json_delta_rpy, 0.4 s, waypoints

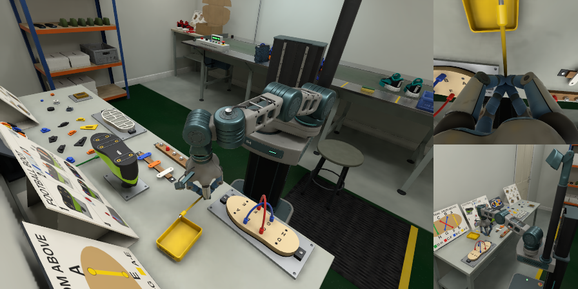R 511 -1 71, -19 -1 -98, -71 -69 14, 5, tips 0 -13 158, 13 0 158, 0 11 157, -10 0 157. Base. Camera 942 288 609, -70 -43 -57, -56 82 7

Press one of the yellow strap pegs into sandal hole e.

{"arm": {"position": {"x": 34.0, "y": 68.2, "z": -9.2}, "rotation": {"roll": 0.1, "pitch": 0.1, "yaw": -0.1}, "grip": 0.00, "thumb": {"thumb_x": 0.0, "thumb_y": 6.1, "thumb_z": -3.0}, "index": {"index_x": -8.7, "index_y": 0.0, "index_z": -4.5}, "middle": {"middle_x": 0.0, "middle_y": -7.0, "middle_z": -2.9}, "ring": {"ring_x": 7.6, "ring_y": 0.0, "ring_z": -3.7}}}
